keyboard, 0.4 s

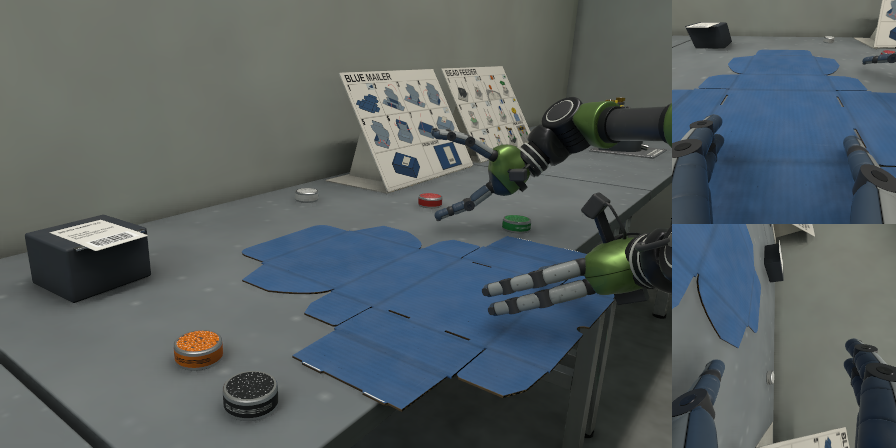R 191 212 971, -100 8 1, -8 -100 1, 126, tips 0 -75 145, 12 74 147, -12 74 147. L 240 280 643, -68 45 57, 67 7 74, 126, tips 0 75 145, 12 -74 147, -12 -74 147. Base. Camera 317, 0 30 95, 100 -1 0

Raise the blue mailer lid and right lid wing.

R> d1 L> f18
